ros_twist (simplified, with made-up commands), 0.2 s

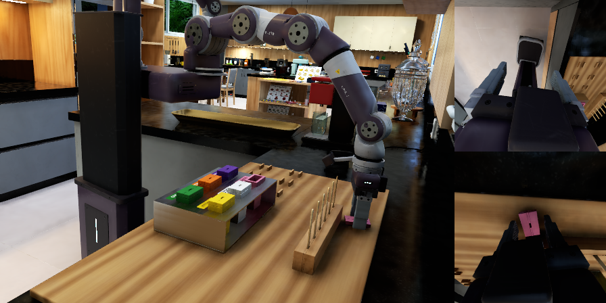R 59 -697 34, 0 1 -100, -91 -41 0, 56. L 347 39 337, 0 0 -100, 0 -100 0, 94. Base. Camera -781 -920 404, 77 58 -27, 61 -79 6

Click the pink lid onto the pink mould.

right_twist: {linear: {x: 0.002, y: 0.001, z: 0.000}, angular: {x: 0.00, y: 0.00, z: 0.00}}
right_gripper: {position: 0.022}
left_twist: {linear: {x: 0.000, y: 0.000, z: 0.000}, angular: {x: 0.00, y: 0.00, z: 0.00}}
left_gripper: {position: 0.094}
cmd_vel: {linear: {x: 0.000, y: 0.000}, angular: {z: 0.00}}
